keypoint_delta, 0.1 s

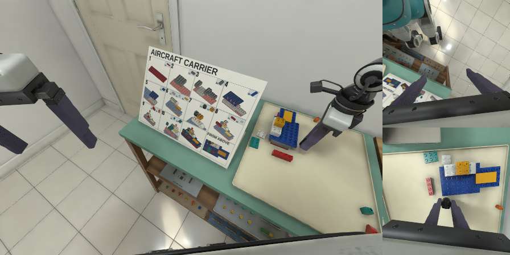R 397 433 292, 0 100 1, 67 0 74, 30. L -274 253 169, 0 100 0, -100 0 -9, 128. Base. Camera 496, 0 77 64, 100 0 0

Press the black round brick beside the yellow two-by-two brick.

R482484491501500513499501482 B500500500
